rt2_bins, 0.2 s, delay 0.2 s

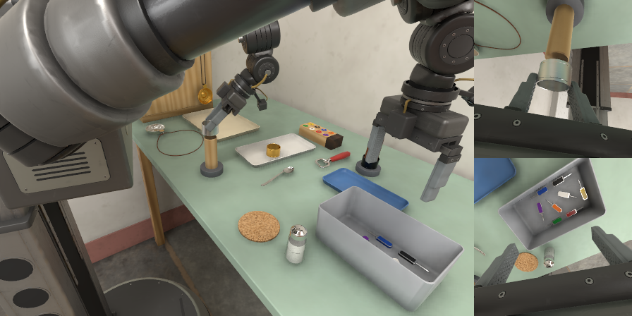R 563 -288 215, 0 0 -100, 0 -100 0, 110. L 337 135 166, -65 17 -74, -26 -97 0, 47. Base. Camera 172 -565 471, 29 81 -51, 95 -33 1

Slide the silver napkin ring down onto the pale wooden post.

0 128 128 128 128 128 128 0 128 128 116 128 128 128 167 128 128 128
